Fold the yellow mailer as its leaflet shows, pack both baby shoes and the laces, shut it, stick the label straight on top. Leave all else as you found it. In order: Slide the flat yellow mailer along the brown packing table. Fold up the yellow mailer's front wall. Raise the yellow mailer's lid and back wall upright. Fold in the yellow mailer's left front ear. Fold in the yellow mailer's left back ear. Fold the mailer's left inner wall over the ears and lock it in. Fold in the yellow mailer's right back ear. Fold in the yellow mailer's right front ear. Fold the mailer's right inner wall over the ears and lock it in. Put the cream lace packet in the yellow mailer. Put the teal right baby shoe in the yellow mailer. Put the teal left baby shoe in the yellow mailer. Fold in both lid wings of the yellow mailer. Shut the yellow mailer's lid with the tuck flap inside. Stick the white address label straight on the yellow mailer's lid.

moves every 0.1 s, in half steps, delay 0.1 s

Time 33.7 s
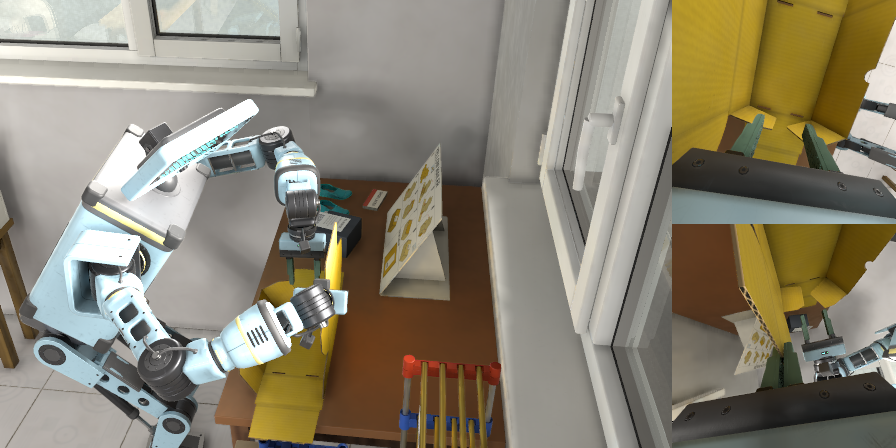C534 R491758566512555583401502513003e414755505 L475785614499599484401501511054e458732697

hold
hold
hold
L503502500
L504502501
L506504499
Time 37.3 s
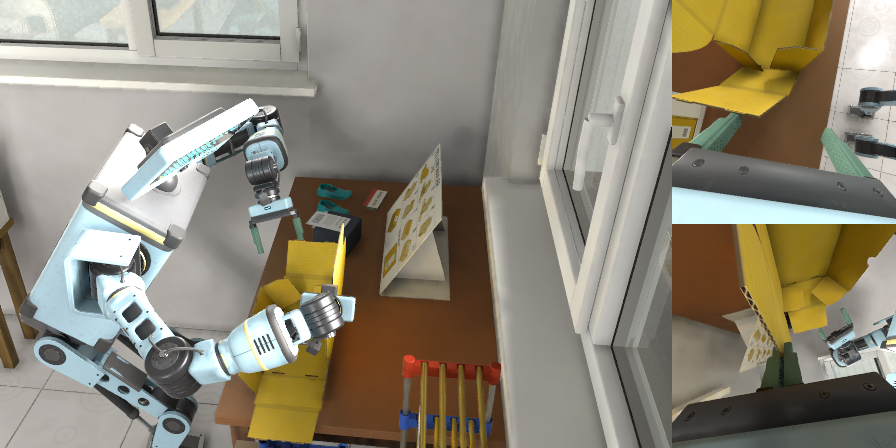C534 R495758564510553584401498513003e418755507 L458784643529583452409539511110e446740746

R504518515493500503500 L492524413502498470500e558492394
R502518511 L493534421510492475500
R501518506499500504500 L493536431518488479500
L496528440518488486500
R498518506 L503516448513490492500
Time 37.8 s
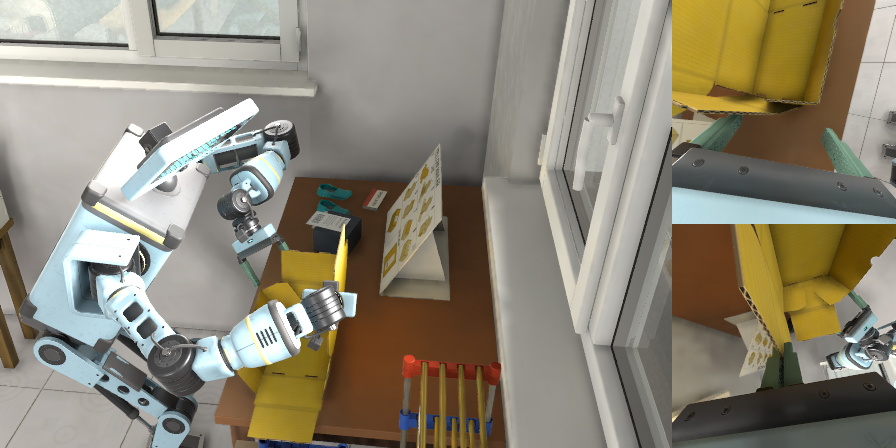C534 R496758565510555583401498513003e419755508 L456792622550579463418557510110e458738713

R490518507498500499500 L516506457
R480518508496500495500 L529498467502500504500
R476518510497500493500 L542494473499502509500
R476518510496500495500 L548492475496504512500
R484518508 L554488473495506511500e500500510
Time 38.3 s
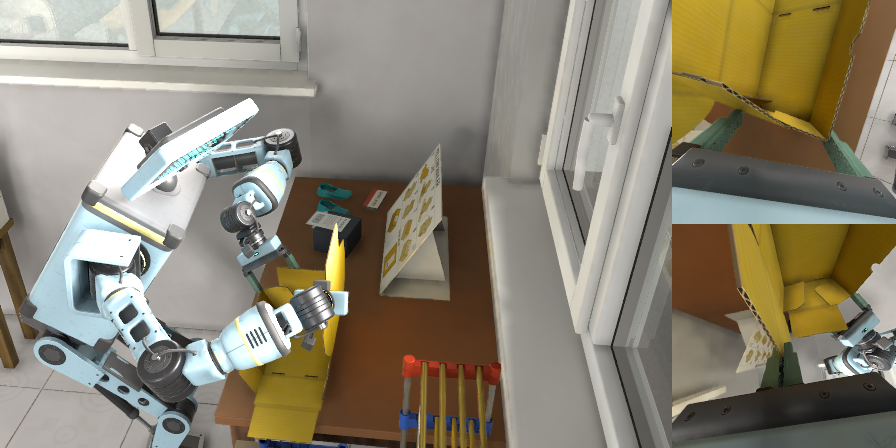C534 R491758565516555582401508514003e412756504 L464792614547581466416553510110e459739706

L550488475495506511500
L533492482
R500518507 L518498489496502502500
hold
hold
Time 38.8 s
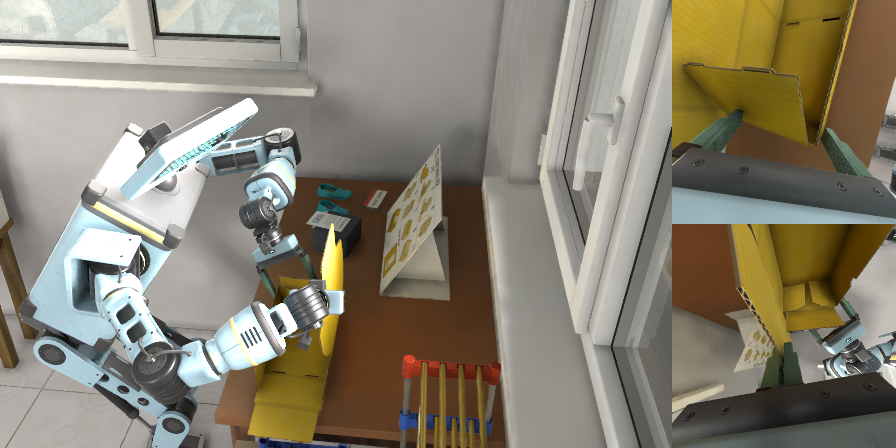C534 R491758565516555582401508514003e412756503 L470790611541584464413548511109e459739706

R489518509 L506506495504514501500
R483518510 L505510496513528502500
R486518509 L504512498518534506500
L504510501519534509500
R498520506 L507512497518530516500
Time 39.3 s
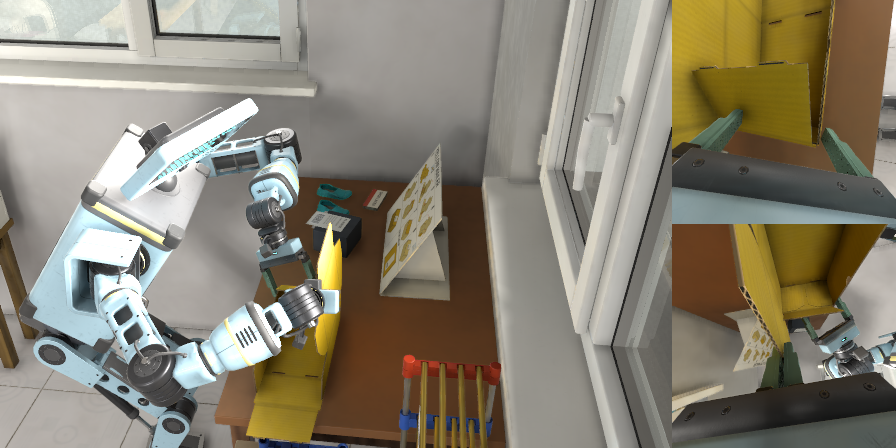C534 R488758566517555582401508515003e410756502 L470792611530589466416542535110e459739706

L507514490519526521500
L507518487520522527500
L505522489519518529500
L505536489520512524500
L506548492521510518500
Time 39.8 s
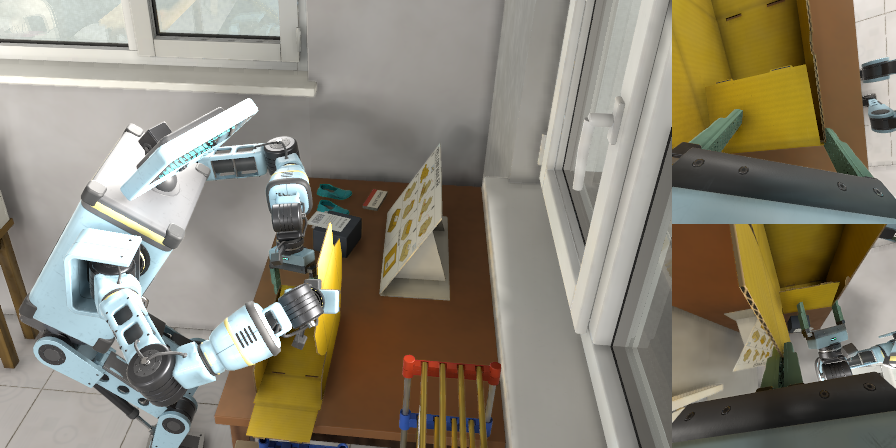C534 R488758566517555582401508515003e410756502 L471796609503598481417514555110e459742695

L506560502521514508500e498520462
L507566515517520500500e500518480
L504562528515526496500
L499546532515528496500
L500526520510520497500
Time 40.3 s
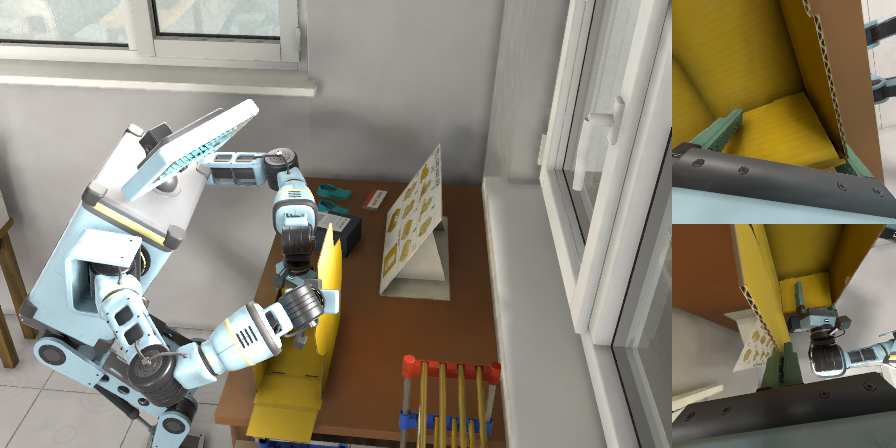C534 R488758566517555582401508515003e410756502 L471810613500600499431501572110e459747689

L500512507
hold
hold
L502500501500526503460
L502500501500556503460
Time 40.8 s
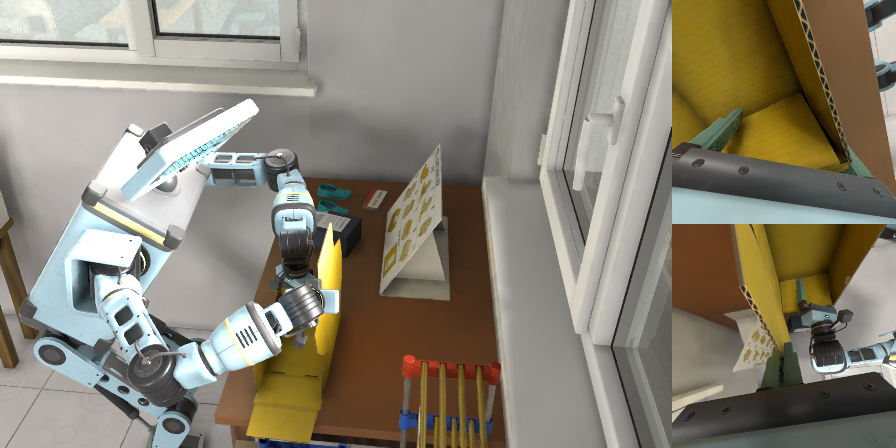C534 R488758566517555582401508515003e410756502 L471811614500600499438501579110e459747689

L500502500502574501460e500500497
L500502500502580501460
L500500500502578501460
L502502501500568503460
L500502503500540503460
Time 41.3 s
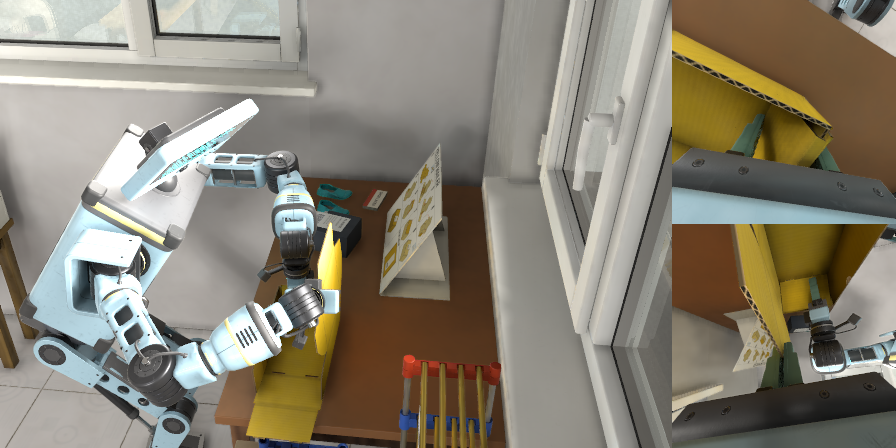C534 R488758566516555582401508514003e410756502 L471811613500600499503501600040e459749689

L500502510502514501460
L501504516
L501504516
L501500513e499488494
L500496510
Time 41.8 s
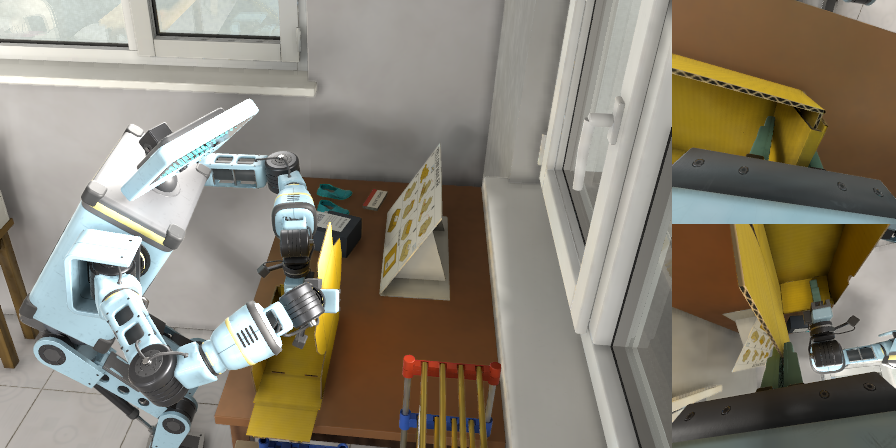C534 R488758566516555582401507514003e410756502 L471811613501600497510503599026e459748690

hold
hold
hold
hold
L500506510507498500510
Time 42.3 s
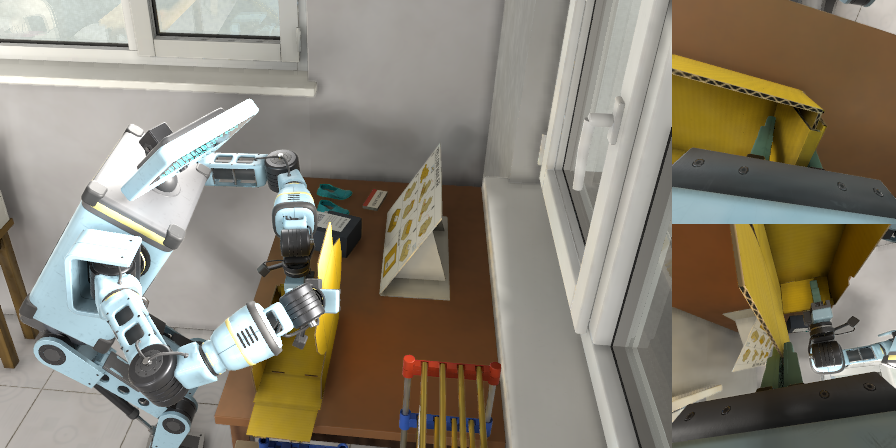C534 R488758566516555582401508514003e410756502 L471810613500600497510503599025e459748690

L500510507507498500505
hold
L502504501
hold
hold
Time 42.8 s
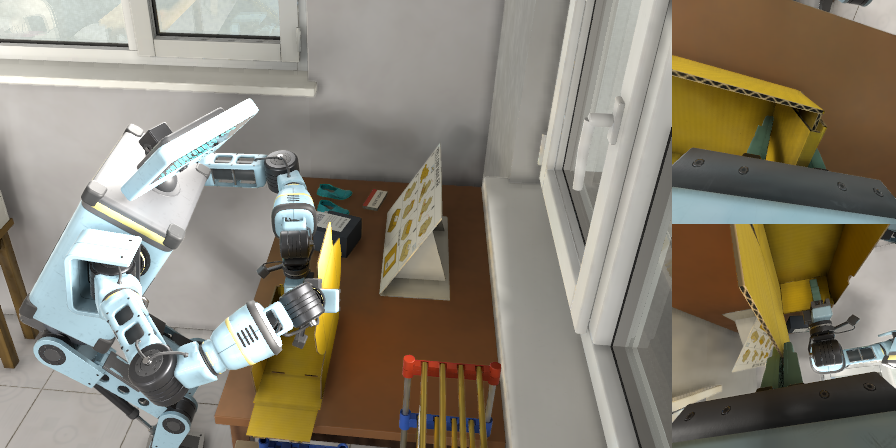C534 R488758566516555582401507514003e410756503 L471811614500600499510501599031e459748689

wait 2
L502504504502498501469
hold
L501504508
hold
L502502511
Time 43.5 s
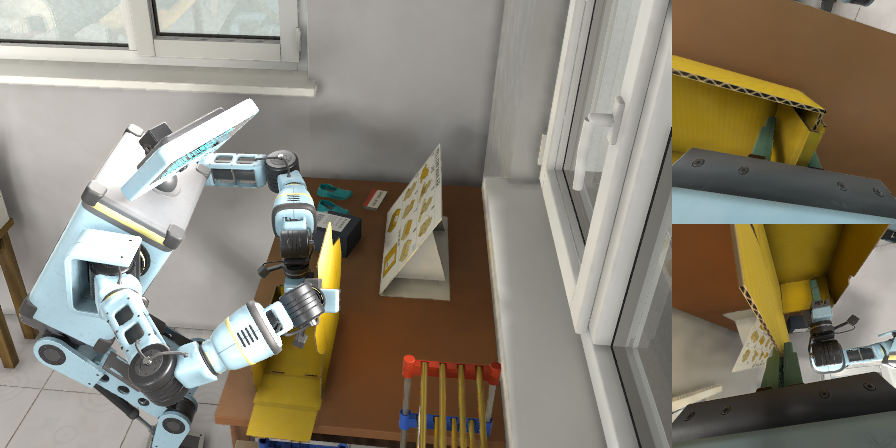C534 R488758566516555582401507514003e410756503 L471811613500600497510503599023e459748690

hold
L501498508
L501494506
hold
hold
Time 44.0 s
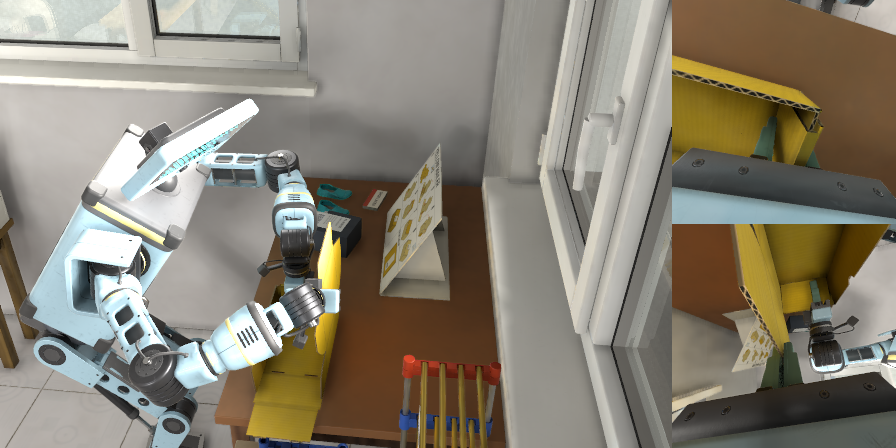C534 R488758566516555582401507514003e410756503 L471811614500600497510503599021e459748690

hold
hold
L502502504507496500510
L502508504507496500506
hold
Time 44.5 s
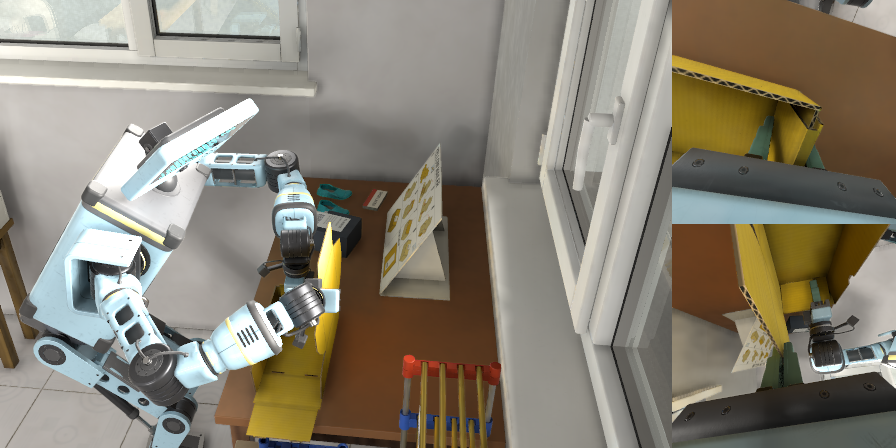C534 R488758566516555582401507514003e410756503 L471811614500600499509501600027e459748690

L502506501
hold
hold
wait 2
L502504501500500500473
L503504502
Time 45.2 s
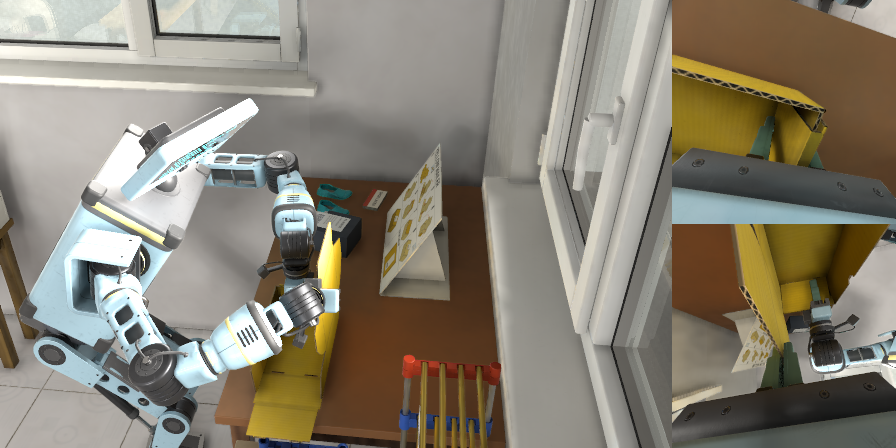C534 R488758566516555582401507514003e410756503 L471811614500600500509500600026e459748689

hold
L503502507
hold
L503500507
L502496504
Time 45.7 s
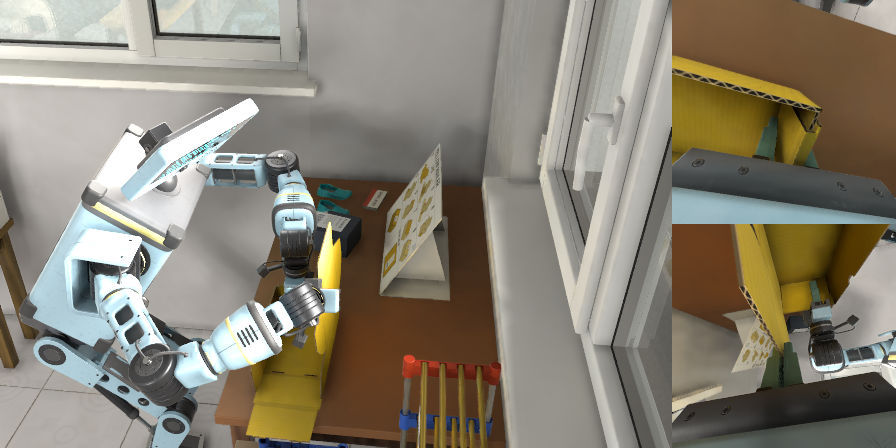C534 R488758566516555582401507514003e410756503 L471811614500600498510502599017e459749690

L502494501
L502494501
hold
hold
hold
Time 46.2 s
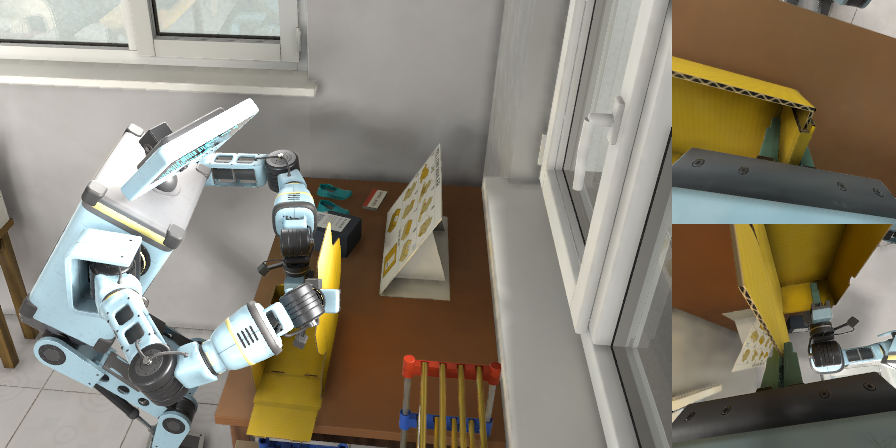C534 R488758566516555582401508514003e410756503 L471811615499600498510502599012e459748691

hold
L504504498
L504508498
hold
L503502500
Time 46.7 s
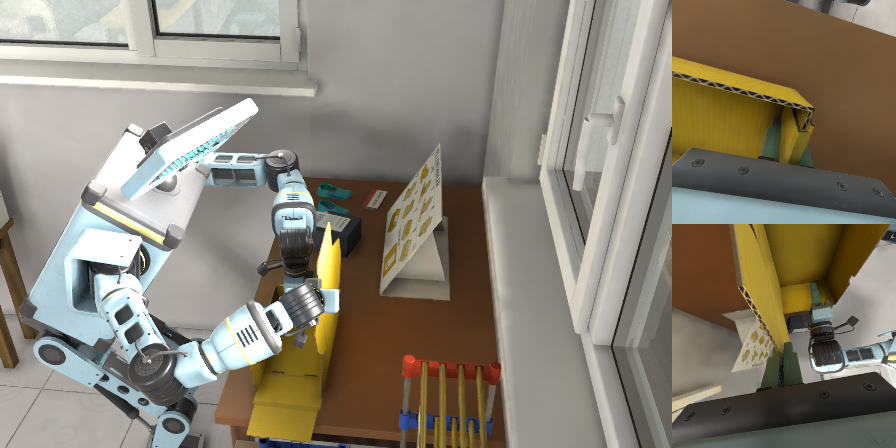C534 R488758566516555582401507514003e410756503 L471811615501600498510502599010e459748691

L504498498
L504494495
hold
hold
hold
L504510495503498500508
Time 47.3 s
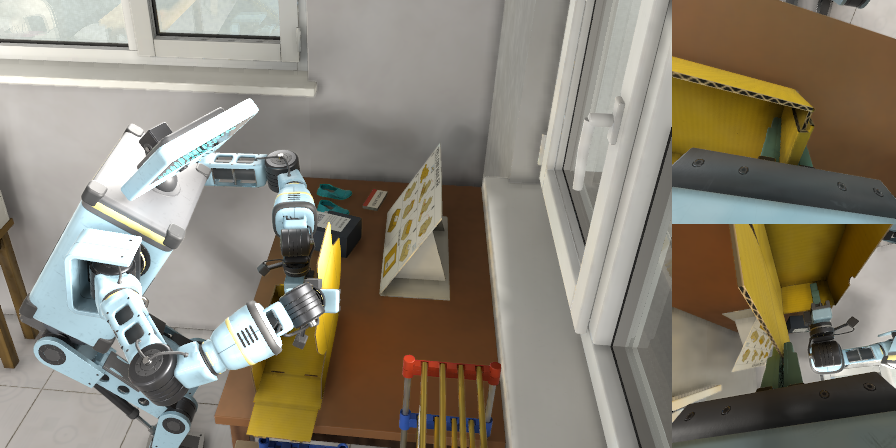C534 R488758566516555582401508514003e410756502 L471811615499600499510501599010e459748691

L504524495
L504534495
L503544492
L503546492502496504508
L503538492503496502508
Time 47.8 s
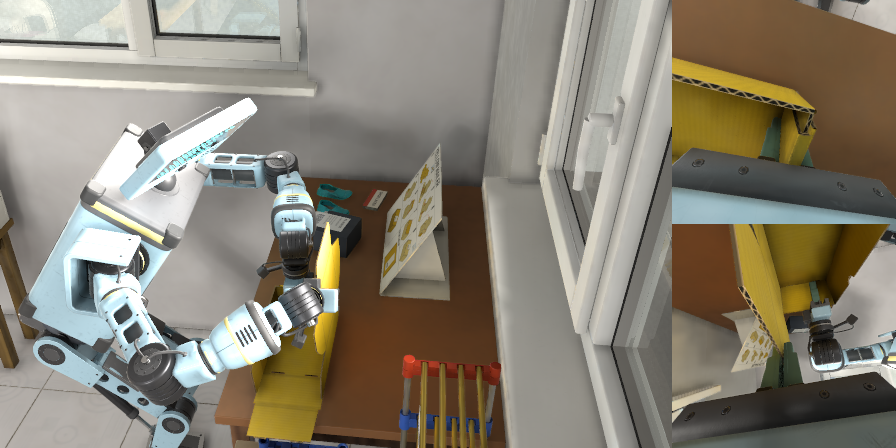C534 R488758566516556582401508514003e410756502 L471813615500600499510501599011e459750690

hold
hold
hold
hold
hold
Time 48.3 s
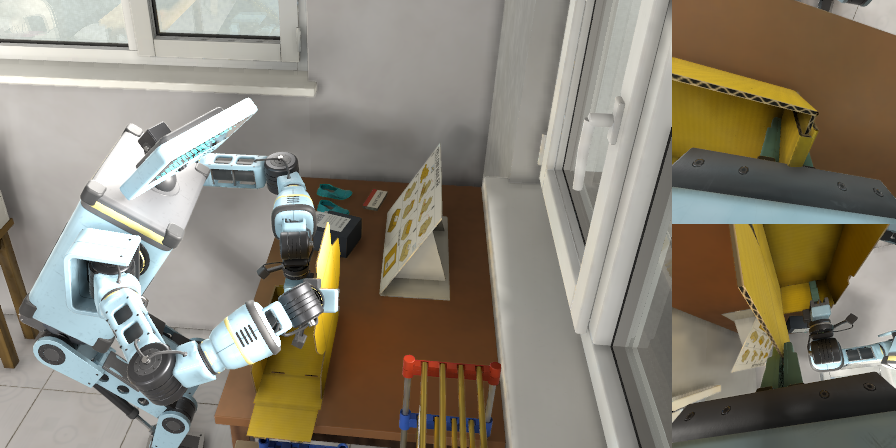C534 R488758566516556582401508514003e410756502 L471813615500600499510501600011e459750690

L505542494
L505548494
L505550494
hold
hold
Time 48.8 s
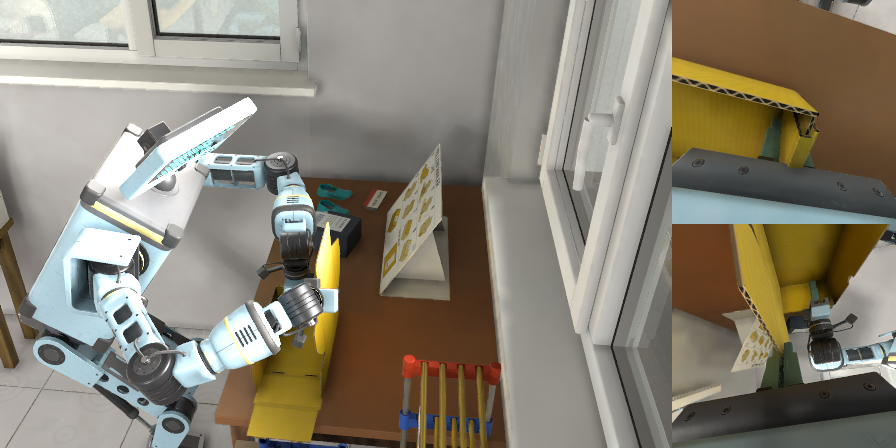C534 R488758566516556582401508514003e410756502 L471813615500600499510501600011e459750690

hold
hold
hold
hold
hold
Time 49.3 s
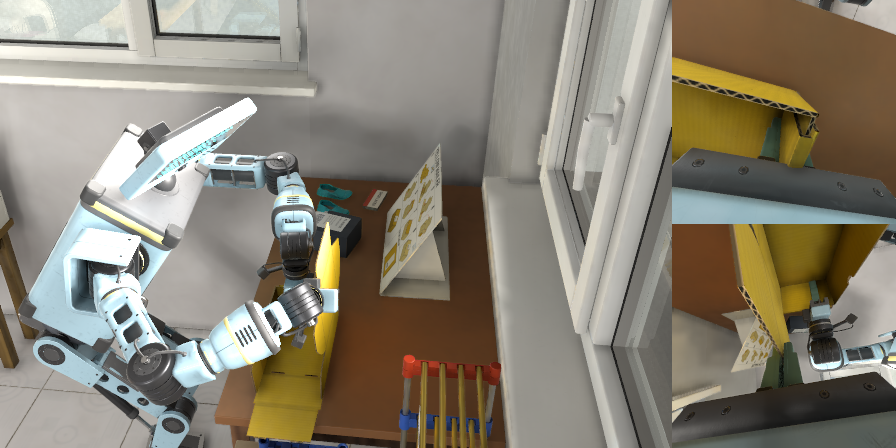C534 R488758566516556582401508514003e410756502 L471813615500600499510501600011e459750690

R508506496500500500500
hold
hold
R507506497500500503500
hold
